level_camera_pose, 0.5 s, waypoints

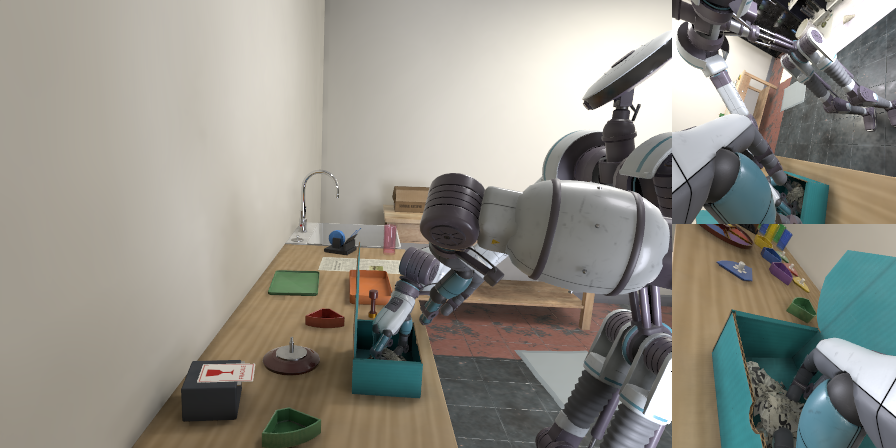R 147 569 1109, -4 100 4, -72 0 -69, 18, tips 25 32 133, 25 85 135, 9 55 79. L 191 317 810, -33 88 34, -71 1 -70, 24, tips 21 -27 153, 22 -89 155, 9 -54 93. Base. Camera 598, 1 20 98, 100 -3 0
R537642527496600504428500431018t500500500i500500500m500500500 L548579453467588534429501430024t500500500i500500500m500500500 B500500500

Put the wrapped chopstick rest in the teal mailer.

R537642527496600504428500431022t500497500i500503500 Li499499500m500500499
